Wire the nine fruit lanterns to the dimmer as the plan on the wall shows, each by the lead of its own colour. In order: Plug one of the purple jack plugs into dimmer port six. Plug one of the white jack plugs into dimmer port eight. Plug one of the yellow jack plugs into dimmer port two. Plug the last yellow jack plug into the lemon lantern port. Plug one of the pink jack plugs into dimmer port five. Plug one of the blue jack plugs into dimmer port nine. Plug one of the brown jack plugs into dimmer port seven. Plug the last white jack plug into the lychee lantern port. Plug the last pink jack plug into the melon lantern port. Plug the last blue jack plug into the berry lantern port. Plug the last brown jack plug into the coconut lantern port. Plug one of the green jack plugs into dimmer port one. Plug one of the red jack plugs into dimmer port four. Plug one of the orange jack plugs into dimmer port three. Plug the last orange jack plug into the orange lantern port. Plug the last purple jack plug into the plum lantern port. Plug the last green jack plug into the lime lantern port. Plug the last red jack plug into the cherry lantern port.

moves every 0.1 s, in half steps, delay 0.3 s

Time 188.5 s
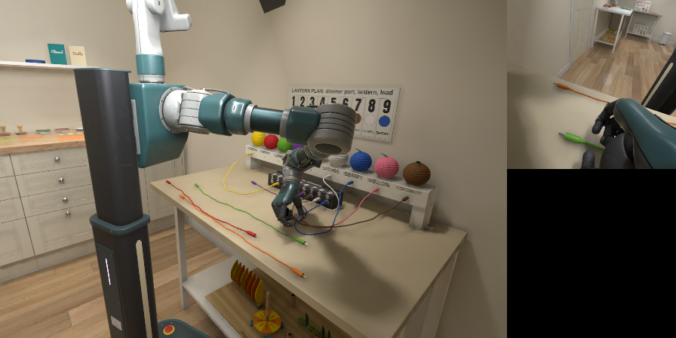C517 R536601434530589466426499433014t517527606i517568608m506543574r490540566l479539559e545521400

R506526462500494500500t500503499i500496499m500500499r500501499l500500499
R507536458500494500500t500502500i500498500m500500501r500501500l500500501
R506538468503494499500t500502499i500498499m500501500l500501500
R502534482t501505498i501495498m500500498r500500498l500501498
R498526493t500499500i500499500m499500500r500500501l501500500
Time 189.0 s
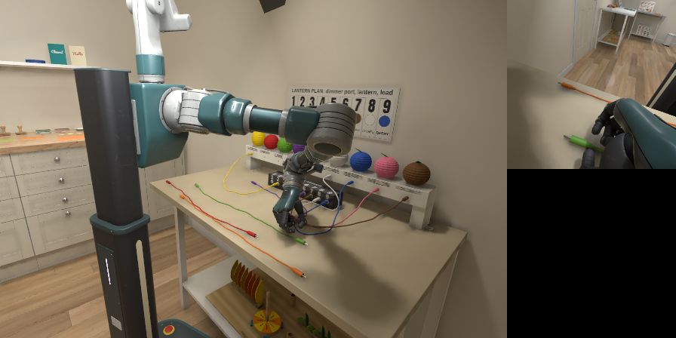C517 R537605429531589467428499431011t517529606i517565607m506543573r490540565l479539559e544520398

R498516499t500502500i500497500m500500499r500500499l500499500
Rt500498501i500502501m500500502r500500501l500500501
R498502499500500500500t500499501l500500501
Rt500501501i500499501
Rt500503501i500497501
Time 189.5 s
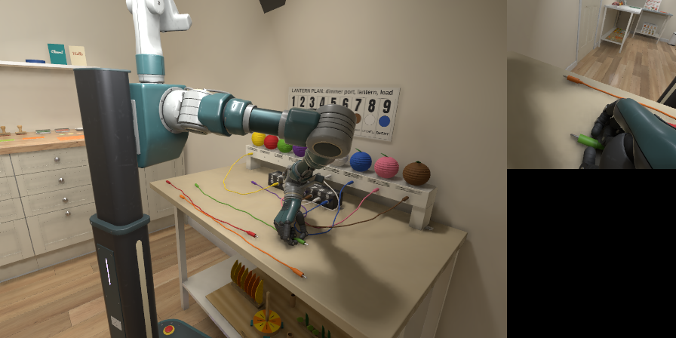C517 R538612425532589468430500429007t518531605i518562607m506543573r490540565l479539559e544521398

hold
Rt499504501i500496501
Ri500496501
Ri500496500
Rt499499499i500499499
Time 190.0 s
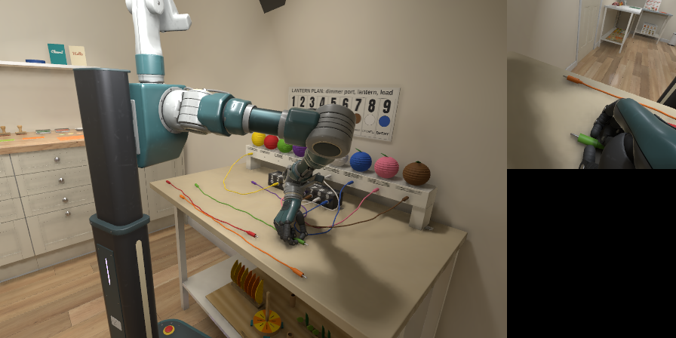C517 R538612425532589468430500429004t518533606i518561607m506543574r490540566l479539560e544521398

Rt500502498i501496498m500500498r500500499l500500498
Rt500506496i501493496m500500497r500500497
Rt500508497i501493497m500500497l501500497
Rt500508497i501493497m500500497r500500497
Rm500500497r500500497l501501497
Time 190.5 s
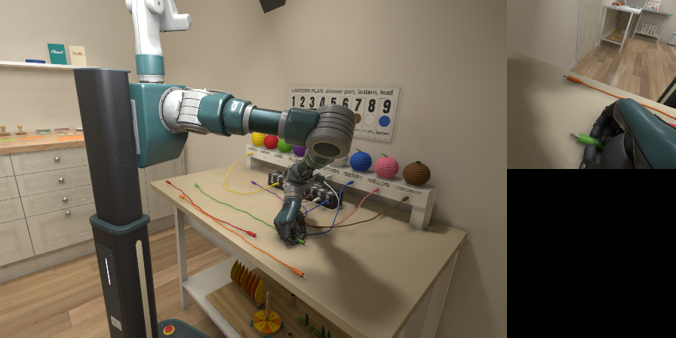C517 R538612425532589468429500429001t518535605i519558607m506543573r490540565l479539559e544521398

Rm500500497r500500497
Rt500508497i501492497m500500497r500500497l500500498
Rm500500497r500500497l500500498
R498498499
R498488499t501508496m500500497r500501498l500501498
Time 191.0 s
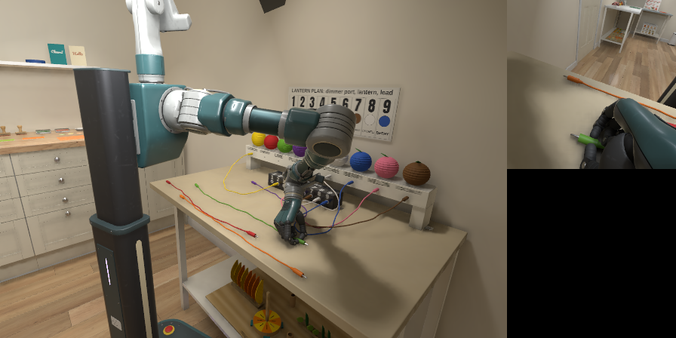C517 R538612425532589468430500429000t518536605i519557607m506543568r490540560l479540555e544522398

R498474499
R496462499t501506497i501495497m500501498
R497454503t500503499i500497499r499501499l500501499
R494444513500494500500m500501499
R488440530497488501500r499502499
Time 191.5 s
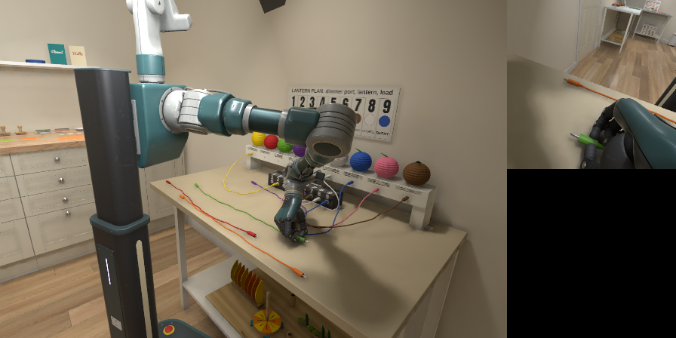C517 R538609425532589468430500429000t518536606i519557608m506543564r490541557l479541552e544521396

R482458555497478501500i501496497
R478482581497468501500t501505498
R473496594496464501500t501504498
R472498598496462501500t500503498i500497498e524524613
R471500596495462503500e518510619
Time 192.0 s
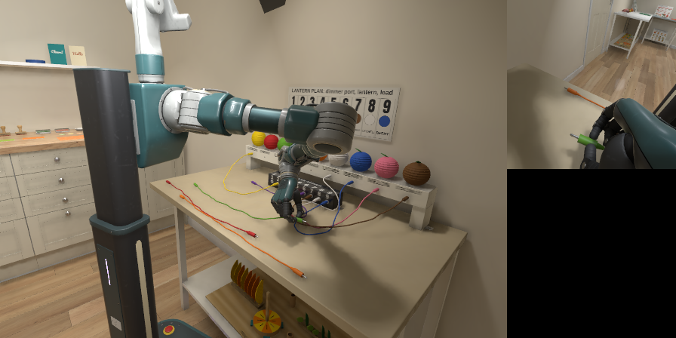C517 R536596434535589472439499421001t518535606i519557608m506545563r490543556l478542551e544520397

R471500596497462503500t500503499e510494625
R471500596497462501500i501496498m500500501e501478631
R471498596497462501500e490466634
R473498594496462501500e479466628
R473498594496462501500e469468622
